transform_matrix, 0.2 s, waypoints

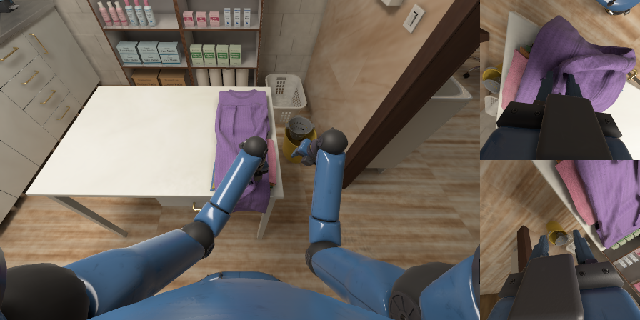R 560 -240 941, 41 10 -91, 45 85 29, 51. L 512 -56 858, 5 -2 -100, -29 95 -4, 28. Base. Head 0 55. Camera 102 0 1582, 57 0 -82, 0 -100 0
right matrix: -0.796 0.446 0.409 0.560 0.525 0.846 0.099 -0.240 -0.301 0.293 -0.907 0.941; gripper: 0.051
left matrix: -0.954 -0.295 0.053 0.512 -0.296 0.955 -0.025 -0.056 -0.043 -0.039 -0.998 0.858; gripper: 0.028
base: 0.000 0.000 0.000
head: -0.002 0.960

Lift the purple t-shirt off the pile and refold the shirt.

left matrix: -0.954 -0.296 0.053 0.512 -0.298 0.954 -0.023 -0.056 -0.044 -0.038 -0.998 0.858; gripper: 0.030
